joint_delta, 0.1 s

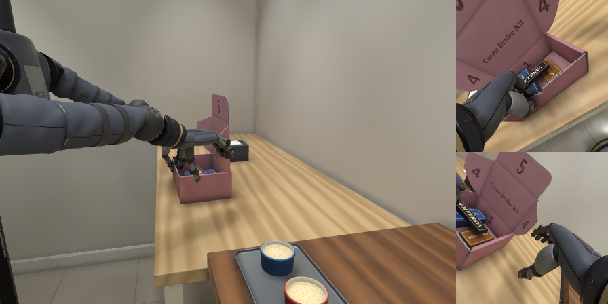R joints 59 69 -76 121 25 -31 55, 549 -203 139, 40 19 -90, 80 41 44, 84, tips 15 -2 125, 22 97 125, 4 97 126, -13 97 121, -27 96 107. L joints 55 27 -76 117 24 -91 73, 477 27 66, 2 -1 -100, -99 11 -2, 0, tips 16 -38 123, 20 -50 125, 6 -49 125, -12 -47 121, -27 -48 109. Torso joints 719. Base. Camera 404 -914 357, 25 94 -25, 96 -26 0

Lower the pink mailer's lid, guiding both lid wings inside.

R500500501498506501495500t500500500i499499500m500500500r500500500l499501500 L497498496496499501501500t505464479i499520490m499512494r501505497l500499500 B500500500
